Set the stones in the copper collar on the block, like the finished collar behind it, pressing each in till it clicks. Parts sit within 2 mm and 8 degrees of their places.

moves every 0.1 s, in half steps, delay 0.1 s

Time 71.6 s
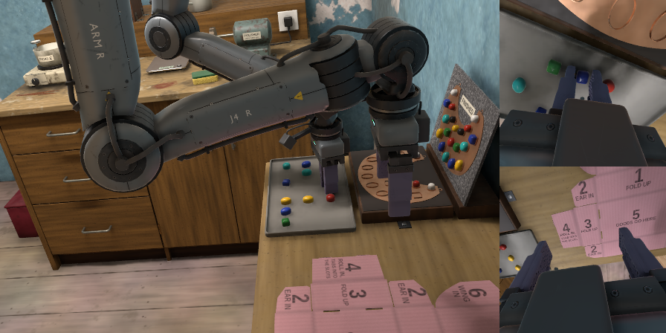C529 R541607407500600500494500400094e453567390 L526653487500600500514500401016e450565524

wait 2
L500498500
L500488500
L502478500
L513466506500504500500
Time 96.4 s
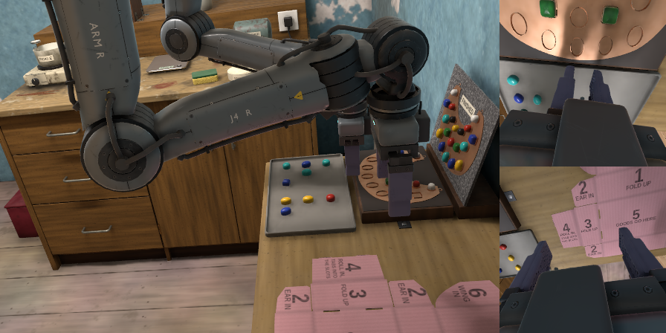C529 R541607407500600500494500400094e453567391 L536641485500600500483500401024e457566523

L410508538500512500500
L412512537500512500500
L419514532500512502500
L430516528500510502500
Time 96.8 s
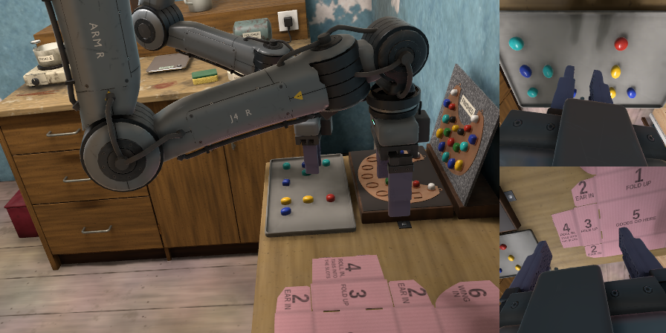C529 R541607407500600500494500400094e453567391 L516642493500600500474500403024e440561534

L447518521500508500500
L462518517500506500500
L480516509500504500500
L491512502
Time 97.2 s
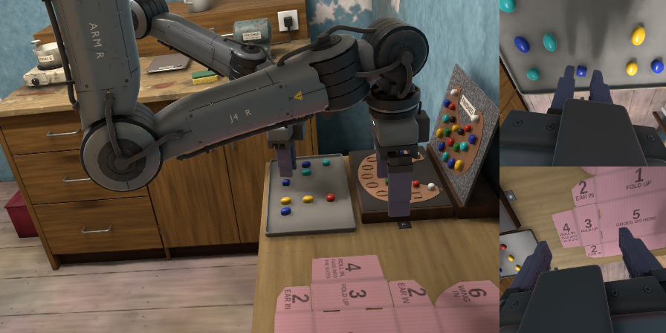C529 R541607407500600500494500400094e453567390 L504646498500600500468500405024e432555540

hold
hold
hold
L500510500
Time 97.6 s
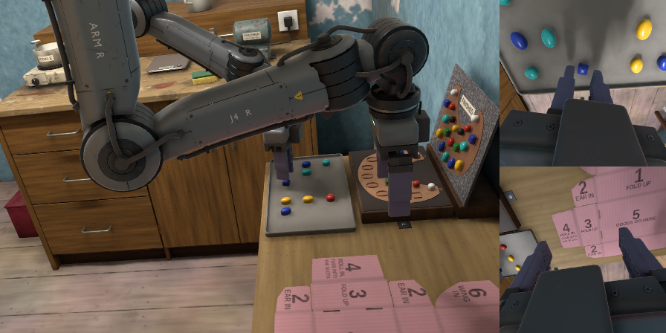C529 R541607407500600500494500400094e453567390 L503648498500600500467500406024e432555541

L500518500
L500520500e513506506
L500518500e513504506
L500514500e508504501
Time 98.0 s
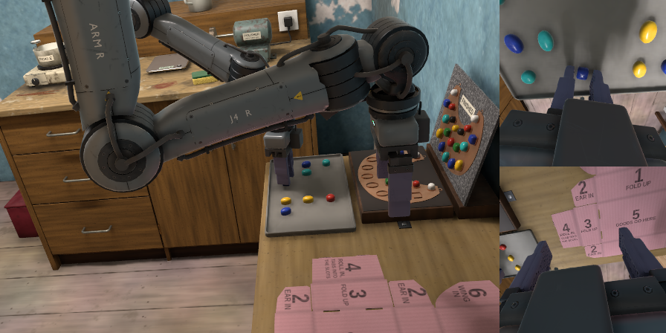C529 R541608407500600500494500400094e453567390 L503651499500600500467500406024e434556542

L500510498e504502499
L500504500e502502498
hold
L500500500500502500476
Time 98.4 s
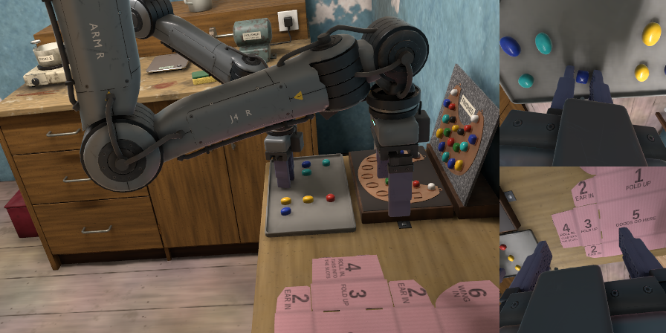C529 R541607407500600500494500400094e453567390 L503653498500600500467500406024e435556542

L500500500
hold
hold
hold
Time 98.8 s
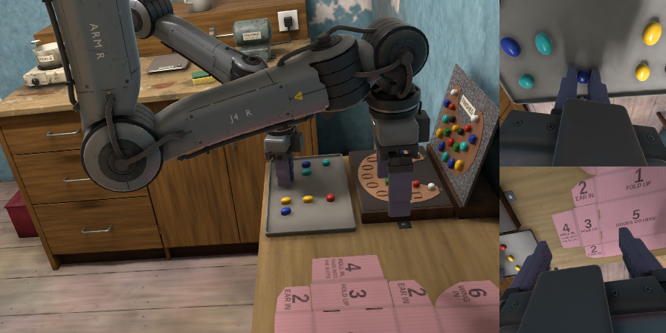C529 R541607407500600500494500400094e453567390 L503653499500600500466500406016e435556542

hold
L500498500
L500488500
L502478498500498500500
L518468491500496500500
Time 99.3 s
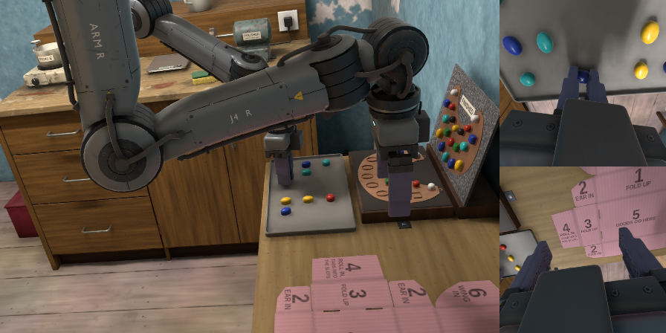C529 R541607407500600500494500400094e453567390 L503651498500600500466500406015e434556542

L537464478500496500500
L559468466500494500500
L577474457500492500500
L586480453500490500500
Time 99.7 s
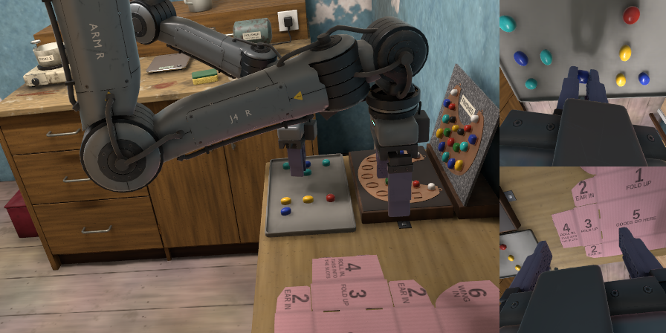C529 R541608407500600500494500400094e453567390 L512644493500600500470500405015e437559537

L586486451500490500500
L586490451500490500500
L586492453500490500500
L586494453500488500500
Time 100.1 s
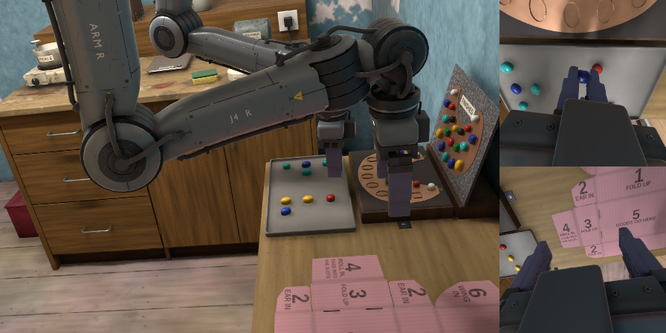C529 R541607407500600500494500400094e453567390 L532641482500600500478500403015e452566527

L586496451500488500500
L586496451500490500500
L584498453500490500500
L577500457500490498500
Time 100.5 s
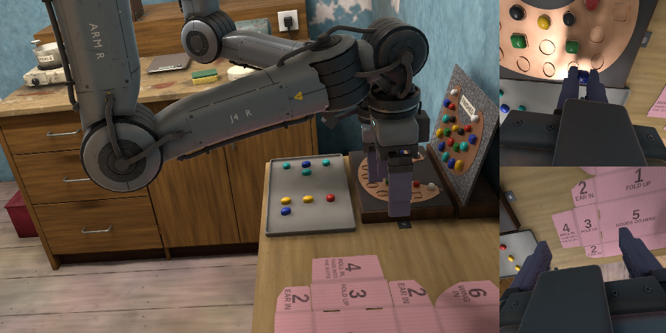C529 R541607407500600500494500400094e453567390 L551640471499600500486500401015e471568516

L568502464500492498500
L554504471500492500500
L541504477500494500500
L523506486
